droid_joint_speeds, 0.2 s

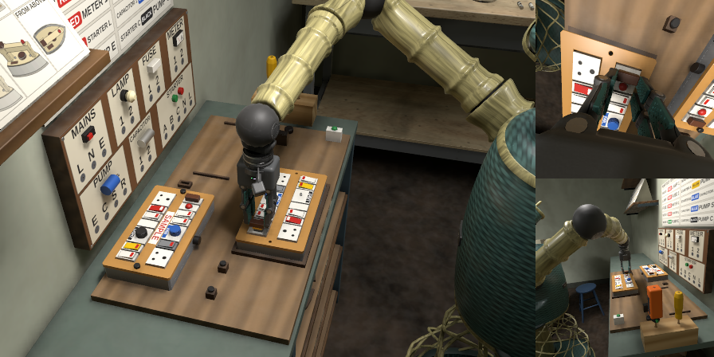R joints 122 20 69 107 -63 -74 -13, 635 80 102, 0 0 -100, 100 2 0, 33. Torso joints 470. Camera 329 1011 965, 23 -75 -62, -96 -29 -1

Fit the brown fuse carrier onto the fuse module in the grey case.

[0.00, 0.01, -0.01, 0.02, -0.01, 0.02, 0.01, 0.82, 0.000]
